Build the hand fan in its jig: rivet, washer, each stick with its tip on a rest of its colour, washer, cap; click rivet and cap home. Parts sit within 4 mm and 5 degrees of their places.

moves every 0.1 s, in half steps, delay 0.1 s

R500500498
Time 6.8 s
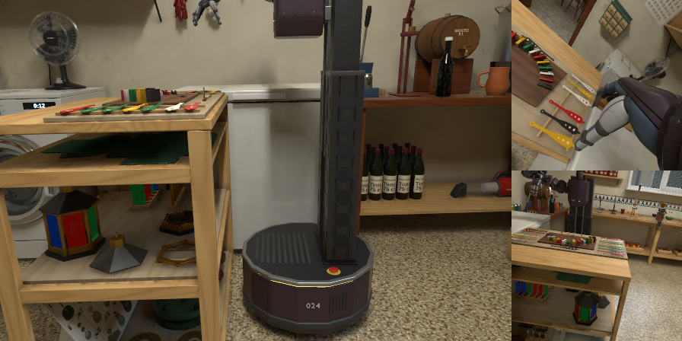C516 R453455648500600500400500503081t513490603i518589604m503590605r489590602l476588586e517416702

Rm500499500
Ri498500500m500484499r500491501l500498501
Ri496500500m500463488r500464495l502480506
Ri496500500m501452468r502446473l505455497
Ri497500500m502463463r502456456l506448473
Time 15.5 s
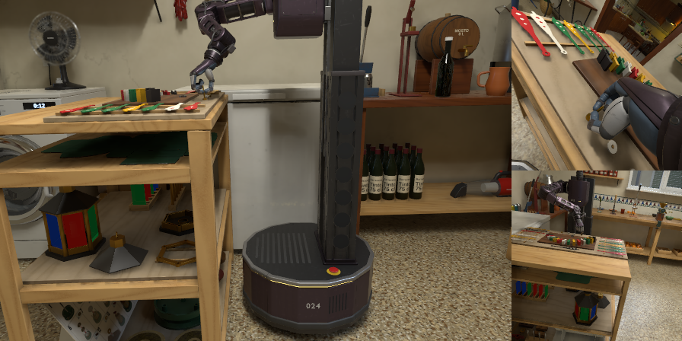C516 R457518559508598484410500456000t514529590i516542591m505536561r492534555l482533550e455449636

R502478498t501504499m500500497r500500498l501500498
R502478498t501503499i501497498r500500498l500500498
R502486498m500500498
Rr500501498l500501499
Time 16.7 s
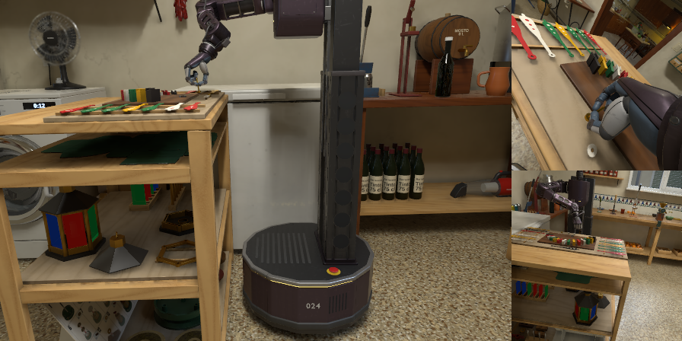C516 R445514567501599486411495456000t515529590i517542591m505537557r492534551l482534546e456446644

R429502552505498512500e511490543
R454504533502500508500t501504499i500496498e505488524
R477506515m500500499l500500499e503496512
Rr500501499e502504504
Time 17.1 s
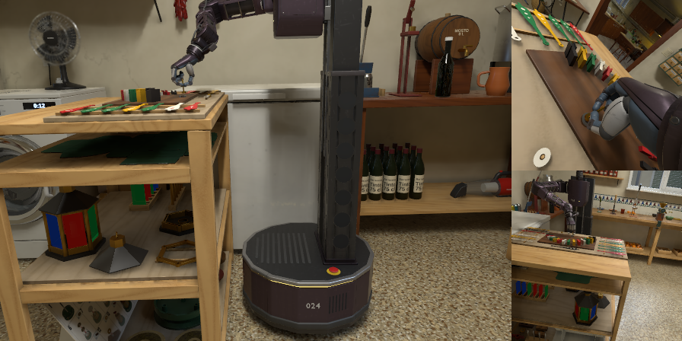C516 R437515573497599488411492455000t515529591i516542592m505537557r492534551l482534546e457444651

R500500500502500502500m500501498
R502500498t500503499i500497498m500501499
hold
Ri501497498m500500501
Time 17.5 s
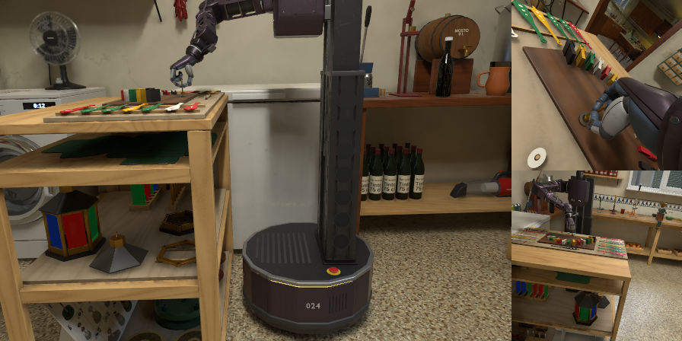C516 R436515573496599489411492455000t515529591i516542592m505537556r492535550l482534545e457444651

Rr500499501l501500501
hold
hold
hold
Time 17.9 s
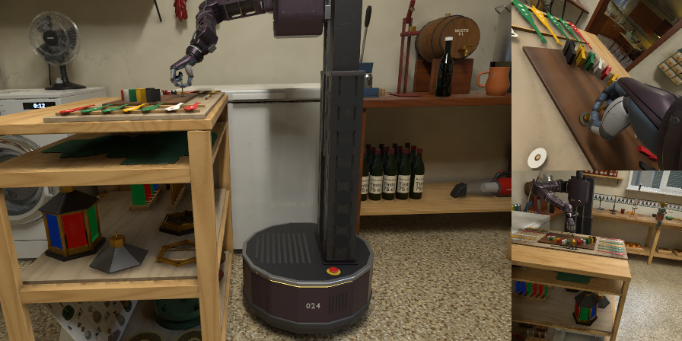C516 R436515573496599489411492455000t515529591i517542592m505537556r492534551l482534546e457444651

R502500498
R502504496
hold
R502504498
